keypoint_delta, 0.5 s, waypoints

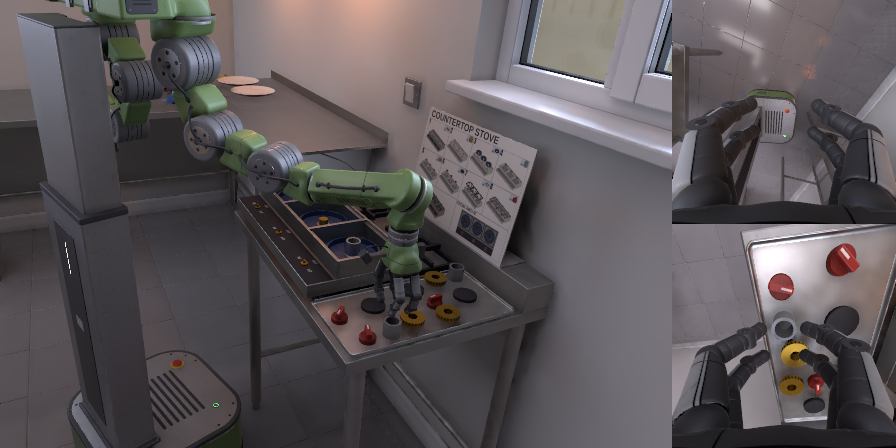R 157 641 969, -1 100 1, -36 -1 93, 36, tips 19 -26 146, 18 26 147, -18 26 147, -18 -26 147. L -753 607 1715, 0 100 0, 69 0 72, 60, tips 18 38 147, 18 -38 146, -18 -38 146, -18 38 146. Base. Camera 728, 2 43 90, 100 -5 0

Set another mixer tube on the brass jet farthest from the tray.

R501551502499499502501500493t499501500i500500500m500500500r500500500 L500500500503501504496501498t500500500i500499501m500499501r500501501 B500500500
